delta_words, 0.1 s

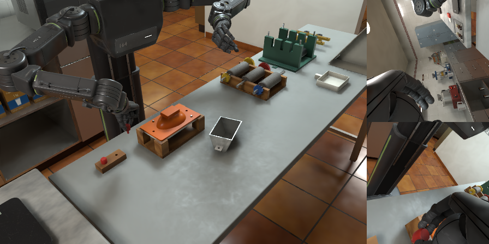R -212 630 850, 0 100 0, 24 0 97, 14, tips 13 24 104, 20 50 105, 5 51 105, -8 34 48, -18 34 44. L 139 439 982, 56 40 -73, 67 31 68, 25, tips 13 -20 104, 18 -59 105, 4 -58 106, -10 -59 102, -23 -60 92. Base. Camera 761, -2 59 80, 100 4 0

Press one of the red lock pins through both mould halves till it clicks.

R right 49 up 5 away 23 ccw 12 close 14t501514496i498492498m500493497r500500500l500500500 L right 0 tipaway 0 open 1t500500500i500499500m500500500r500500500l500500500 B500500500
